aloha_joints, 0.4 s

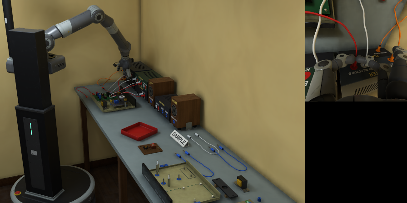R joints 43 62 19 82 -8 30 -88, 695 -277 925, 33 12 -94, 64 70 31, 0, tips 0 -14 159, 30 109 169, 0 9 160, -30 109 169. Torso joints 923. Base. Camera -2004 -1590 1860, 87 35 -36, 37 -93 0
[0.744, 1.076, 0.338, 1.436, -0.145, 0.516, -1.539, 0.00, 0.000, -0.014, 0.159, 0.030, 0.109, 0.169, 0.000, 0.009, 0.160, -0.030, 0.109, 0.169, 0.923, 0.000, 0.000, 0.000]

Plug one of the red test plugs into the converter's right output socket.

[0.740, 1.092, 0.334, 1.395, -0.156, 0.535, -1.550, 0.00, 0.000, -0.010, 0.157, 0.030, 0.107, 0.171, 0.000, 0.005, 0.158, -0.030, 0.106, 0.171, 0.923, 0.000, 0.000, 0.000]
